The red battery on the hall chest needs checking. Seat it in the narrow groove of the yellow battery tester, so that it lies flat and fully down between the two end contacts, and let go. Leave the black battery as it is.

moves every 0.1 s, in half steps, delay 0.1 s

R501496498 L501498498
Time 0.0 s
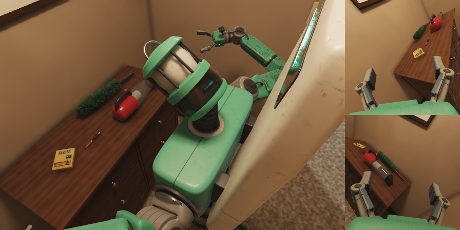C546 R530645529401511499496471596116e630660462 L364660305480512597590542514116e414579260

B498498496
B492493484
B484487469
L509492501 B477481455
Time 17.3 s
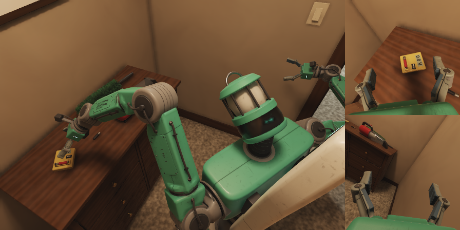C546 R651680504410511542538471588116e711695400 L373677391425565489485500599116e479600363

done
